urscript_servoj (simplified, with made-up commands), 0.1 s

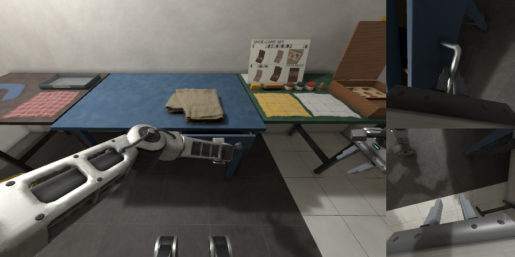R joints 93 97 -103 102 -93 76 -84, 337 -511 863, 9 0 -100, 100 0 9, 40. L joints 67 -18 -121 48 -138 55 9, 521 -114 689, 62 0 -78, -78 0 -62, 12. Torso joints 370. Base. Head 0 45. Camera 120 0 1245, 71 0 -71, 0 -100 0
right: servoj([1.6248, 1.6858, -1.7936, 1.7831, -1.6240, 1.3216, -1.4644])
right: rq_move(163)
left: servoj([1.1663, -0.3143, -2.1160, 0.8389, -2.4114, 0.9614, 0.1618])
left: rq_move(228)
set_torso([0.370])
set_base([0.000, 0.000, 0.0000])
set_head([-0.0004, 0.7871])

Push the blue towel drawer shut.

right: servoj([1.6242, 1.6823, -1.7946, 1.7789, -1.6228, 1.3210, -1.4653])
left: servoj([1.1534, -0.3286, -2.1167, 0.7762, -2.4079, 0.9303, 0.1317])
left: rq_move(255)
set_base([0.000, 0.000, -0.0001])
set_head([0.0004, 0.7857])
